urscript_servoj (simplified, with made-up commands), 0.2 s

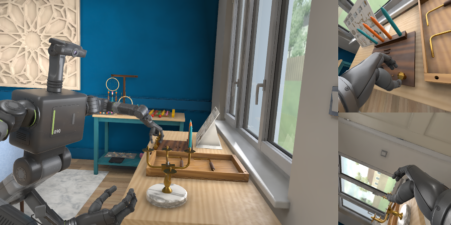R joints 64 59 -87 74 -129 -57 -51, 583 -278 169, 11 90 42, 99 -15 5, 50, tips 15 14 125, 24 79 125, 6 79 125, -10 40 66, -21 39 59. L joints 110 119 -107 122 50 -67 62, 297 584 82, 0 0 -100, -65 -76 0, 40, tips 15 -19 124, 23 -74 125, 6 -74 125, -10 -40 66, -21 -39 60. Torso joints 196. Base. Camera 939 -850 499, -36 92 -14, 93 37 5
right: servoj([1.1170, 1.0276, -1.5212, 1.2951, -2.2457, -0.9915, -0.8950])
right: rq_move(122)
right: set_thumb([0.015, 0.014, 0.125])
right: set_index([0.024, 0.079, 0.125])
right: set_middle([0.006, 0.079, 0.125])
right: set_ring([-0.010, 0.040, 0.066])
right: set_little([-0.021, 0.039, 0.059])
left: servoj([1.9196, 2.0705, -1.8680, 2.1363, 0.8671, -1.1725, 1.0766])
left: rq_move(150)
left: set_thumb([0.015, -0.019, 0.124])
left: set_index([0.023, -0.074, 0.125])
left: set_middle([0.006, -0.074, 0.125])
left: set_ring([-0.010, -0.040, 0.066])
left: set_little([-0.021, -0.039, 0.060])
set_torso([0.196])
set_base([0.000, 0.000, 0.0000])

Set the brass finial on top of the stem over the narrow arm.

right: set_ring([-0.010, 0.041, 0.065])
left: servoj([1.9155, 2.0685, -1.8903, 2.1355, 0.8487, -1.1553, 1.0932])
left: rq_move(149)
left: set_thumb([0.015, -0.020, 0.125])
left: set_middle([0.006, -0.074, 0.126])
set_base([0.000, 0.000, 0.0002])
